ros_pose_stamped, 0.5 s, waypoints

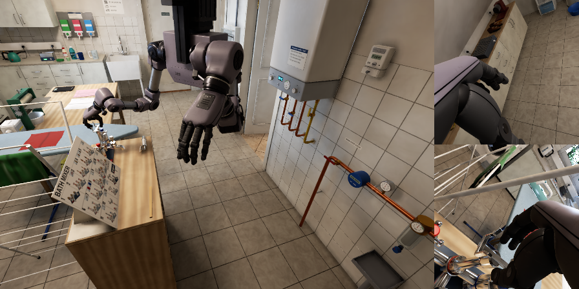R 395 -455 221, -20 -21 -96, 73 -68 0, 37, tips 15 21 124, 23 73 125, 5 73 125, -11 40 66, -27 37 60. L 593 425 530, 0 0 -100, -100 0 0, 96, tips 15 12 123, 26 -105 124, 5 -106 125, -16 -106 122, -40 -102 103. Base. Camera 947 684 831, -72 -41 -57, -51 86 3
right_pose: {position: {x: 0.3947, y: -0.4554, z: 0.2213}, orientation: {x: 0.907, y: 0.395, z: -0.135, w: 0.057}}
right_gripper: {position: 0.0371}
right_thumb: {thumb_x: 0.0147, thumb_y: 0.0208, thumb_z: 0.1244}
right_index: {index_x: 0.0228, index_y: 0.0729, index_z: 0.1254}
right_middle: {middle_x: 0.0050, middle_y: 0.0729, middle_z: 0.1254}
right_ring: {ring_x: -0.0113, ring_y: 0.0398, ring_z: 0.0659}
right_little: {little_x: -0.0270, little_y: 0.0375, little_z: 0.0597}
left_pose: {position: {x: 0.5928, y: 0.4247, z: 0.5303}, orientation: {x: -0.707, y: 0.707, z: 0.000, w: 0.000}}
left_gripper: {position: 0.0960}
left_thumb: {thumb_x: 0.0150, thumb_y: 0.0120, thumb_z: 0.1231}
left_index: {index_x: 0.0259, index_y: -0.1054, index_z: 0.1244}
left_middle: {middle_x: 0.0050, middle_y: -0.1062, middle_z: 0.1253}
left_ring: {ring_x: -0.0161, ring_y: -0.1063, ring_z: 0.1217}
left_little: {little_x: -0.0397, little_y: -0.1020, little_z: 0.1032}
base: {forward: 0.0000, left: 0.0000, turn_left: 0.000}

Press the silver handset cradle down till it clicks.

right_pose: {position: {x: 0.3944, y: -0.4555, z: 0.1969}, orientation: {x: 0.907, y: 0.395, z: -0.134, w: 0.057}}
right_gripper: {position: 0.0373}
right_thumb: {thumb_x: 0.0147, thumb_y: 0.0202, thumb_z: 0.1244}
right_index: {index_x: 0.0229, index_y: 0.0738, index_z: 0.1257}
right_middle: {middle_x: 0.0050, middle_y: 0.0733, middle_z: 0.1255}
right_ring: {ring_x: -0.0115, ring_y: 0.0399, ring_z: 0.0654}
right_little: {little_x: -0.0271, little_y: 0.0375, little_z: 0.0591}
left_pose: {position: {x: 0.5925, y: 0.4248, z: 0.5298}, orientation: {x: -0.707, y: 0.707, z: 0.000, w: 0.000}}
left_thumb: {thumb_x: 0.0150, thumb_y: 0.0119, thumb_z: 0.1231}
